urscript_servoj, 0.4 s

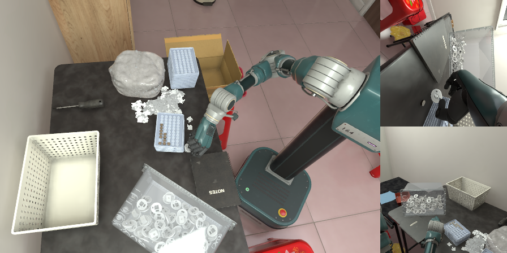R joints -44 27 40 127 55 -45 -67, 328 -428 34, 41 -49 -77, 78 62 1, 15, tips 17 26 106, 17 68 108, 6 43 74, -10 40 66, -21 39 60. Torso joints 611. Camera 731 -259 949, -45 -21 -87, -56 82 10
servoj([-0.7729, 0.4694, 0.6989, 2.2194, 0.9575, -0.7905, -1.1623])
rq_move(215)
set_thumb([0.017, 0.026, 0.106])
set_index([0.017, 0.068, 0.108])
set_middle([0.006, 0.043, 0.074])
set_ring([-0.010, 0.040, 0.066])
set_little([-0.021, 0.039, 0.060])
set_torso([0.611])

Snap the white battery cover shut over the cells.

servoj([-0.7598, 0.4640, 0.6706, 2.1669, 0.9909, -0.7533, -1.2268])
rq_move(216)
set_ring([-0.009, 0.040, 0.066])
set_torso([0.612])
